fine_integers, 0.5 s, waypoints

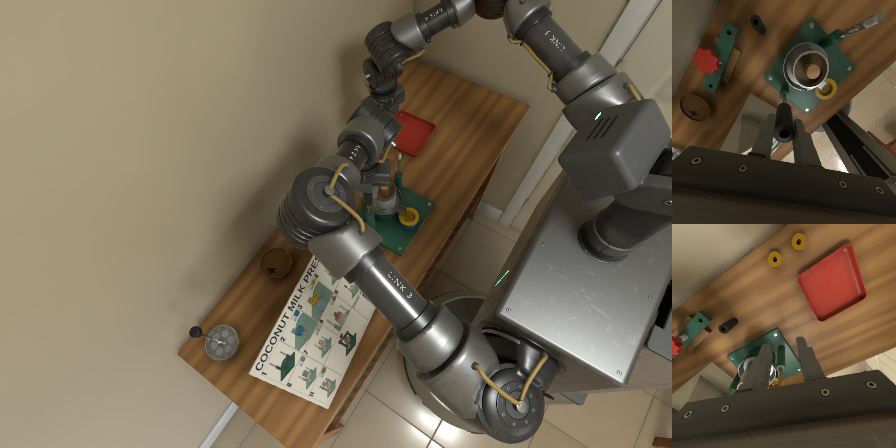R 575 -250 1056, 0 0 -100, -31 -95 0, 34. L 486 -33 1091, 1 1 -100, -89 -45 -1, 23. Base. Camera 191 359 1993, 32 -28 -91, -82 -56 -11
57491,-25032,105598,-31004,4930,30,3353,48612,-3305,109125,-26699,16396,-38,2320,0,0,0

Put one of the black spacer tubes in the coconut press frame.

57440,-25029,105635,-31005,4930,27,3353,48571,-3328,105884,-26794,16459,15,1729,-14,0,0
